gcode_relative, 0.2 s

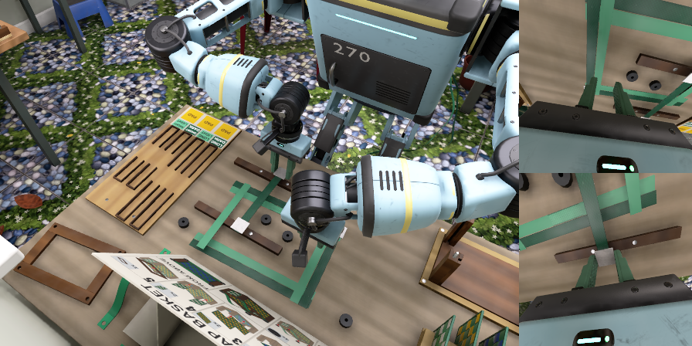R 354 -90 43, 7 0 -100, 0 -100 0, 31. L 498 69 71, -23 1 -97, 0 -100 -1, 30. Base. Camera 881 183 758, -53 -34 -78, -54 84 0

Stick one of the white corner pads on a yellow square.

T1 G91 G1 X1.3 Y1.1 Z-7.6 A0.0 B2.2 C0.0 S28.9
